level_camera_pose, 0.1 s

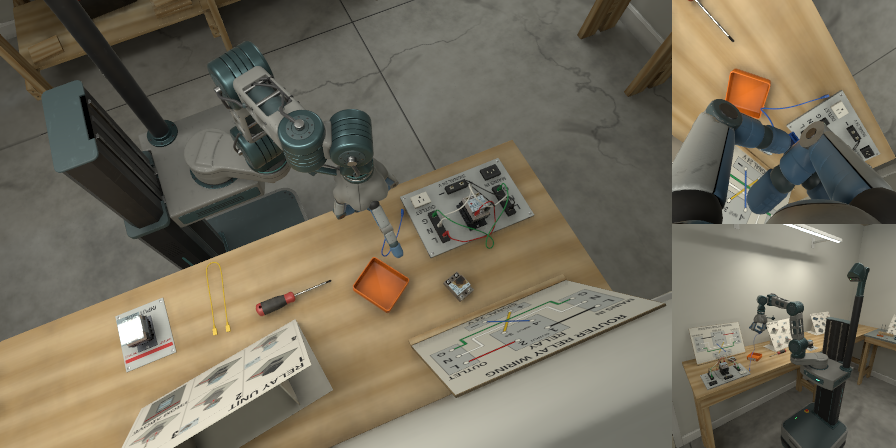R -1 871 394, 8 100 0, 87 -7 49, 0, tips 0 -5 137, -23 0 98, 0 12 131, -126 0 136. Base. Camera 1996, -7 92 38, 100 7 0
R500718348508600500587493549000t500500500i500500500m500500500r500500500 B500500500

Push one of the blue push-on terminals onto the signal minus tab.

R500718349508600500587493549000t500502497i500500501m500498498
